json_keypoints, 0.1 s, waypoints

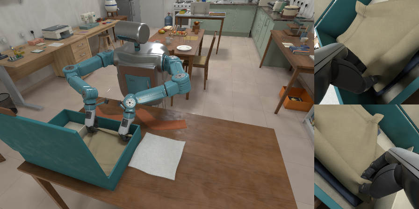R 576 -97 870, -23 -2 -97, 97 9 -23, 2, tips 11 38 124, 20 54 125, 3 56 125. L 574 111 869, -24 3 -97, -97 9 24, 1, tips 21 -41 123, 16 -58 125, 4 -55 124. Base. Camera 1148 495 1592, -75 -27 -60, -31 95 -2
{"right": {"points": [604.1, -94.0, 986.3, 565.6, -97.7, 872.2, 586.7, -95.8, 867.1], "thumb": [11.1, 38.4, 124.1], "index": [20.1, 53.8, 124.9], "middle": [3.4, 56.4, 125.0]}, "left": {"points": [602.4, 107.3, 985.7, 564.3, 111.4, 871.5, 584.2, 109.6, 866.7], "thumb": [21.0, -41.1, 123.1], "index": [16.1, -58.0, 124.6], "middle": [4.2, -55.2, 124.3]}, "base": [0.0, 0.0, 0.000]}

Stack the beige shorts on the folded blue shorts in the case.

{"right": {"points": [603.1, -93.6, 979.8, 564.0, -97.7, 866.0, 583.3, -96.0, 861.1], "thumb": [18.7, 70.0, 108.9], "index": [19.6, 34.4, 115.6], "middle": [4.3, 46.3, 120.0]}, "left": {"points": [601.5, 108.7, 979.4, 562.5, 112.2, 865.5, 581.9, 110.5, 860.6], "thumb": [19.4, -66.5, 110.1], "index": [19.6, -37.9, 115.9], "middle": [4.7, -47.4, 120.1]}, "base": [-0.1, 0.2, 0.001]}
